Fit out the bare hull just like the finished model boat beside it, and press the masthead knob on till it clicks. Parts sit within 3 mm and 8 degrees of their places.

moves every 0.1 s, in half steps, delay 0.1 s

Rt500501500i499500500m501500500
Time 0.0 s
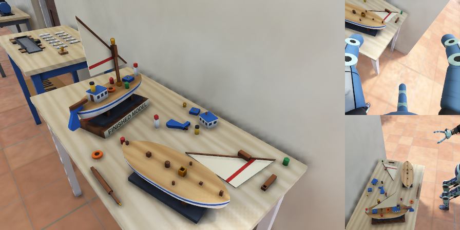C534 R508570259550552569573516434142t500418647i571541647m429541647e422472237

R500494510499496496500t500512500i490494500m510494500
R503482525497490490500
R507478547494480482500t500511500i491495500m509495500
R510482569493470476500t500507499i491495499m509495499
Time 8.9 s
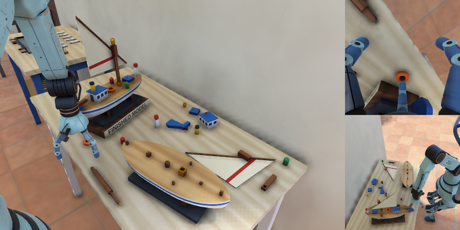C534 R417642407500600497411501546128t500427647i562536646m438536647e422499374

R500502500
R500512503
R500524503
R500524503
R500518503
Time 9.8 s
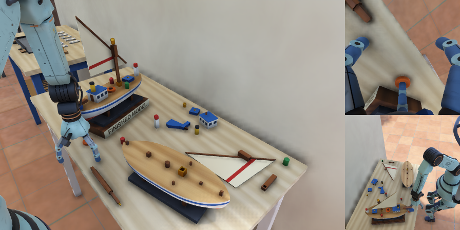C534 R417647408500600497411501546128t500427647i562536646m438536646e422503378

hold
R507500495t500506500i496497500m504497500
R514500492t500513500i489494500m511494500
R525500490i489494500m511494500
R531500488t500508500i489494500m511494500
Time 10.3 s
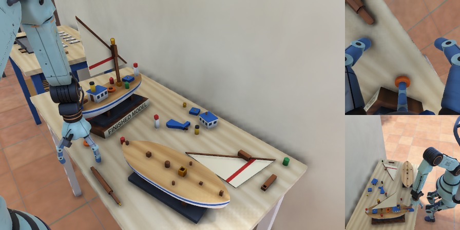C534 R419647407500600497411501546119t500433647i559534647m441534647e423503377

R532500487t500504500i489494500m511494500
R534500486t500503500i490494500m510494500
R533500484t500505500i496497500m505497500
R531500485t500508500i497498500m499500500
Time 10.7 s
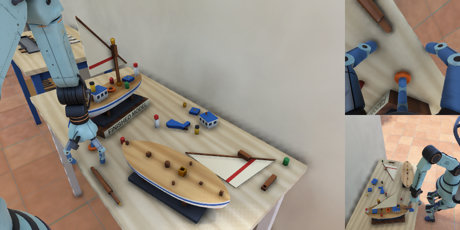C534 R426647404500600497411501546093t500442647i545526646m455526646e428502376

R525500490t500509500m498501500
R520498493t500504500i489494499m511493499
R509488496t500513498i475486494m527484494
R502478499500502500500t500523495i464479486m539478486
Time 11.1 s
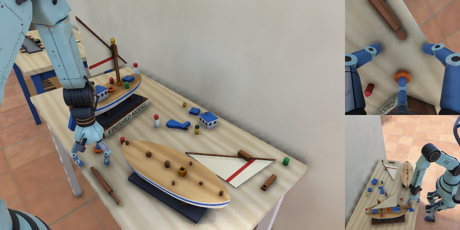C534 R431647401500600497411501546083t500450647i541524646m456525646e431502374

R499468506500506500500t500501500i508504501m494504501
R500462514500512500500t500492502
R499474523502520499500i525515507
R498490528502528499500
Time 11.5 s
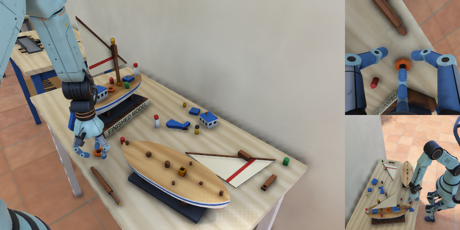C534 R432641403500600497413501550058t500458646i530517645m470517645e430497370

R498498531503528500500t500498500
R499498533503528500500m498501500
R499498533502528499500
R498498528502528499500
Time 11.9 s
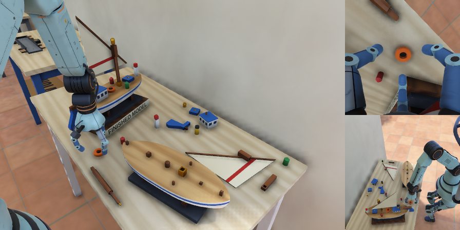C534 R431639409500600499426500567080t500452647i541524646m459524647e429498371

R498498518501518502500
hold
R500500500500500500500
hold
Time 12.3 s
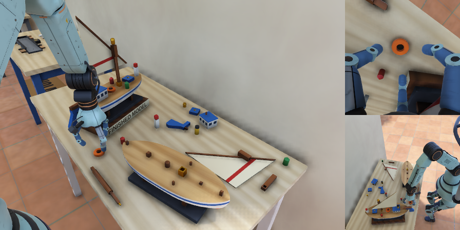C534 R431639413499600500435500576080t500452647i541524646m458524647e429499372

hold
R500516490t500506500i495497500m505497500
R500532483t500512500i490494500m510494500
R501538484t500512500i490494500m510494500
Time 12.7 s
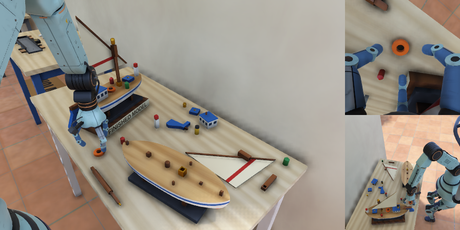C534 R431640412500600500435500576079t500452647i541524646m459524647e429499373

R501534492t500513499i490494500m510494500
R499524496t500513499i490494500m511494500
R499512498t500513500i490494500m511494500
R500506500t500511500i490494500m511494500
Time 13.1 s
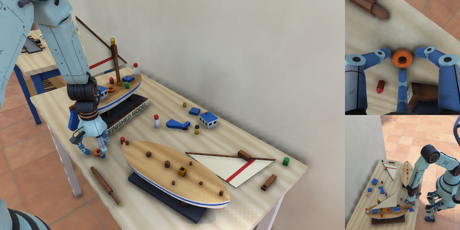C534 R431647410500600500435500576050t500468646i529517647m471517647e430504376

Rt500504500i496497500m505497500
R500500500i499499499m502499499
Rt500506497i493496496m507495496
Rt500511495i486493493m513492493
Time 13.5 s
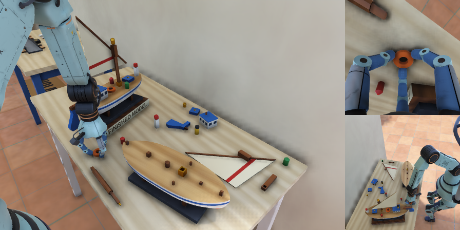C534 R431648410500600500435500576036t500475647i524513647m477514647e430504377

Rt500514494i483491492m517490492
Ri484491493
hold
Rt500512495
Rm516491493
R500496500
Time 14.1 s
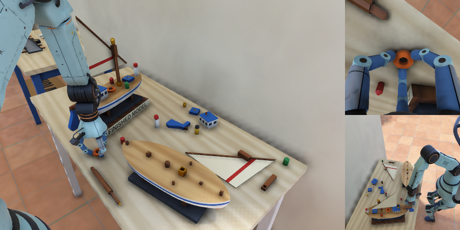C534 R431648410500600500435500576033t500477646i522513646m478513646e430504377

R500478500503502500500
R502458499510502500500
R509436499524506500500
R517422500540512501500
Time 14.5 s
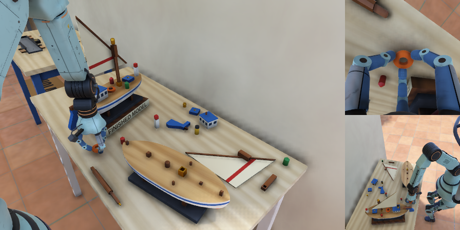C534 R431641410500600505436496577033t500477646i522513646m478513646e430500373

R531420502548518502500
R541428503550522501500
R553434506550526498500
R565436505548528495500
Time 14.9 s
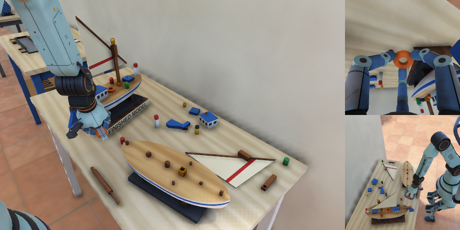C534 R439624412503592540447468579033t500477646i522513646m478513646e431487356

R578442503544530493500
R588448499539532492500
R592456491529534492500
R598460482517534493500
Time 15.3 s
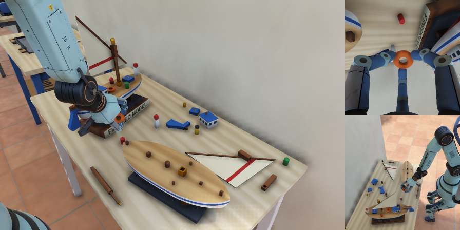C534 R457612413519575563463446575033t500477646i522513646m478513646e434483346

R595468471505532497500
R592476461494532502500
R589484446484534509500
R582488436476534515500
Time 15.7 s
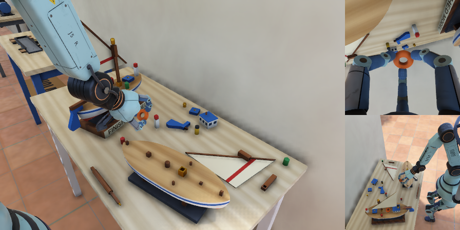C534 R477605405534574558482445581033t500477646i522513646m478513646e436480339

R569496431469532522500
R558502426465530527500
R546508423463528534500
R539514420464526538500
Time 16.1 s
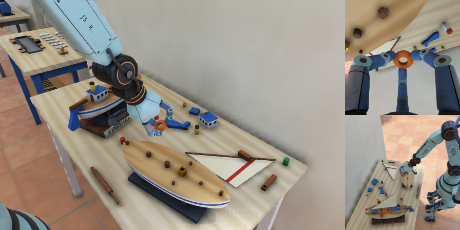C534 R491605390531589532510463593033t500477646i522513646m478513646e436478333

R528526426465524540500
R518536436466522539500
R510542456472516533500
R505544477482508523500
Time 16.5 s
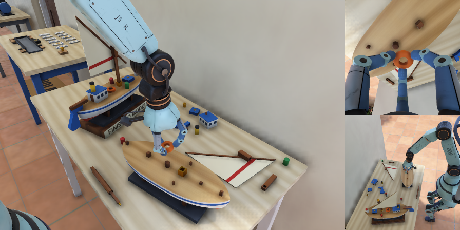C534 R496611374507600506532492594033t500477646i522513646m478513646e444482335

R500530490491502511500
hold
hold
hold
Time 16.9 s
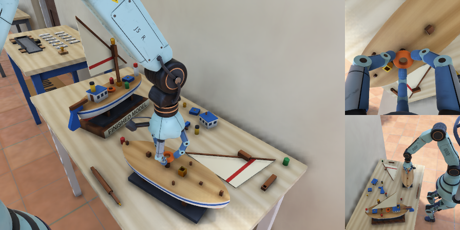C534 R496616372499600500534500594033t500477646i522513646m478513646e451486339

R502506499501500502500
R500512497502500503500
R500514497502500503500
R500514500
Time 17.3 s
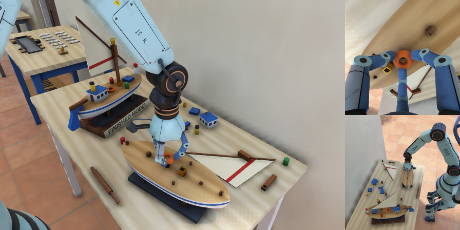C534 R496618371498600501534500594033t500477646i522513646m478513646e452487339

R500514500
R500516500
R500518500
R500520500
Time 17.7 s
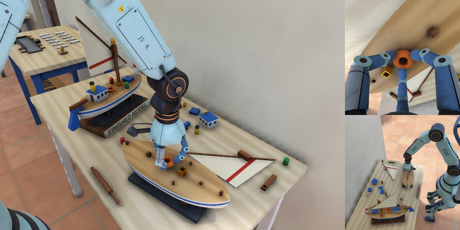C534 R496621371498600501534500594033t500477646i522513646m478513646e454488341

R500516500
R500508500
hold
R500502500
hold
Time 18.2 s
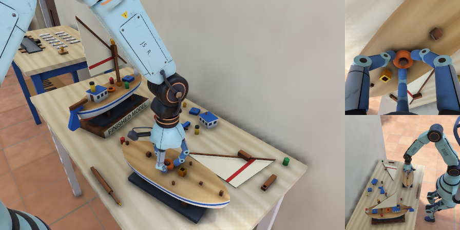C534 R496624371498600501534500594033t500477646i522513646m478513646e456490342

hold
R500500500t500507497i492495497m508495497
Rt500501500i499500500m501500500
R500498500t500498500i502501500m498501500
R500494500t500496500i503502500m496502500
R500478500t500490500i508504500m492504500
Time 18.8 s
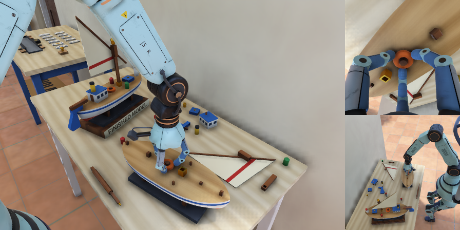C534 R496624371498600501534500594036t500476646i524514646m477514646e456490342

R501460502502498496500t500490500i508505500
R503440508510492483500i504503500
R507430517519484472500t500497500m498501500
R515436531522476462500
